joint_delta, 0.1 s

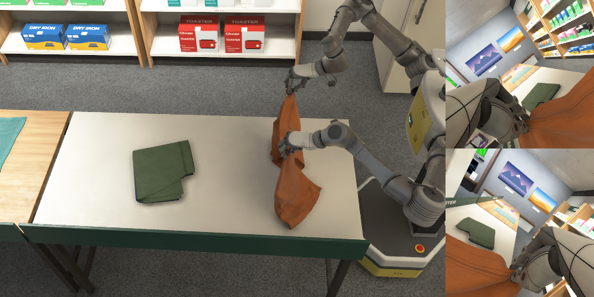R joints 116 53 -82 100 -113 79 -100, 656 -60 360, 32 -3 -95, 94 -8 32, 0, tips 17 42 134, 26 55 136, 4 54 135, -11 51 131. L joints 104 83 -87 122 64 -53 65, 676 255 353, 30 -5 -95, -94 17 -31, 0, tips 17 -43 134, 26 -58 136, 7 -60 136, -11 -52 132. Torso joints 624. Base. Camera 794 1270 1693, 7 -60 -79, -100 -7 -4

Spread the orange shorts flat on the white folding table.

R529517516504510511479500t507545473i492472485m501488493r500501500 L530521525526509457520500t506456474i493527486m498515492r500500500 B500500500
